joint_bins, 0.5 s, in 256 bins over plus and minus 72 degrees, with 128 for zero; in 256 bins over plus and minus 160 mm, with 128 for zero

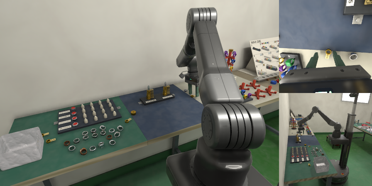R joints 18 65 59 -7 60 64, 630 -274 828, -11 -8 -99, 97 21 -13, 50. Torso joints 485. Base. Camera -219 316 1358, 86 -22 -47, -27 -96 -3

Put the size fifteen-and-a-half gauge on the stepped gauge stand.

128 129 128 128 127 128 23 128 128 128 128
